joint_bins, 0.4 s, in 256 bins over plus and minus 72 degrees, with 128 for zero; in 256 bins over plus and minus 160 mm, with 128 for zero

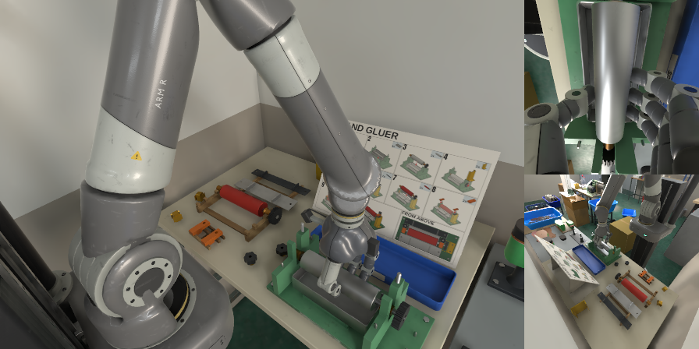R joints -3 22 -26 135 12 31 -50, 407 -132 939, 0 0 -100, 100 4 0, 41, tips 0 -33 175, 30 31 178, 0 32 178, -30 32 178. Torso joints 817. Base. Camera 21 -365 1518, 53 64 -55, 72 -68 -10

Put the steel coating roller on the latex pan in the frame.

131 132 132 128 133 123 126 45 128 128 128 128 128 128 128 128 128 128 128 128 128 128 128 128
